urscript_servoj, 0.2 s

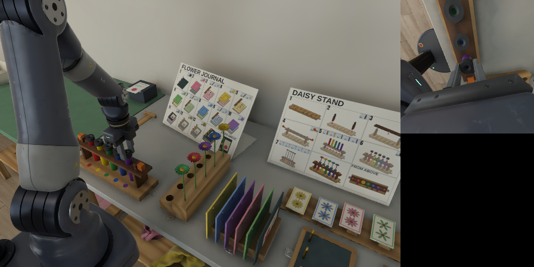R joints -25 27 112 0 41 111, 367 143 147, 1 0 -100, 100 8 1, 30. Torso joints 548. Base. Camera -59 -439 727, 67 44 -60, 54 -84 -2
servoj([-0.4346, 0.4644, 1.9530, -0.0033, 0.7156, 1.9291])
rq_move(186)
set_torso([0.548])
set_base([0.000, 0.000, 0.0000])

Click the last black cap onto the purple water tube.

servoj([-0.4360, 0.4724, 1.9559, -0.0034, 0.7052, 1.9306])
rq_move(207)
